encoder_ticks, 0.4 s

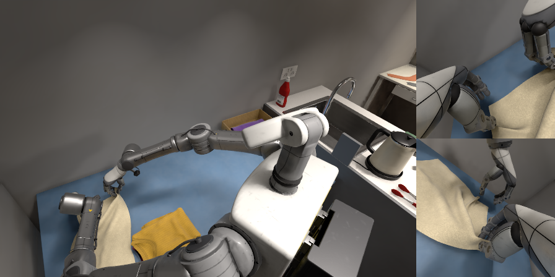R joints 73 8 -84 43 99 -35 -26, 750 96 69, 0 0 -100, 42 91 0, 1, tips 18 46 131, 26 63 135, 7 62 134, -11 59 131. L joints 45 39 -56 73 38 -44 38, 783 264 71, 3 -1 -100, -98 19 -3, 44, tips 14 -21 134, 25 -81 136, 7 -81 135, -12 -81 132. Torso joints 838. Base. Camera -17 428 1081, 44 -61 -66, -78 -62 5
2875,2142,1089,2542,3178,1650,1753,1,18,46,131,26,63,135,7,62,134,-11,59,131,2560,2497,1412,2878,2478,1545,2476,44,14,-21,134,25,-81,136,7,-81,135,-12,-81,132,838,0,0,2048

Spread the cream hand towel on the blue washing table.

2875,2142,1090,2541,3179,1649,1752,0,19,63,124,23,49,129,6,56,132,-11,59,131,2557,2487,1406,2850,2488,1578,2450,44,14,-21,134,25,-81,136,7,-81,135,-12,-82,132,838,0,0,2048
